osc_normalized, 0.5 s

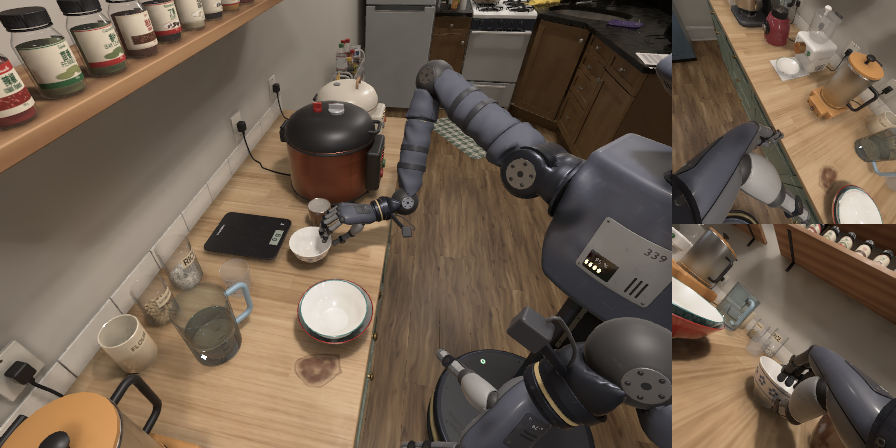R 405 -509 57, 61 -26 -75, 73 -21 66, 23, tips 15 28 125, 21 66 125, 4 66 125, -13 66 122, -28 68 109. L 559 -13 263, 7 -74 -67, -80 -45 40, 96, tips 15 12 123, 21 -106 124, 4 -106 125, -13 -107 122, -28 -104 102. Camera 738 80 723, -38 -64 -67, -84 54 -3

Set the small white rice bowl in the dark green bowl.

[0.010, -0.004, -0.024, 0.000, 0.000, 0.000, 0.58, -0.003, -0.017, 0.006, 0.000, -0.007, 0.005, 0.000, -0.022, 0.003, 0.000, 0.000, 0.000, 0.000, 0.000, 0.000, -0.002, -0.001, -0.001, 0.000, 0.000, 0.000, -1.00, 0.000, 0.000, 0.000, 0.000, 0.000, 0.000, 0.000, 0.000, 0.000, 0.000, 0.000, 0.000, 0.000, 0.000, 0.000]
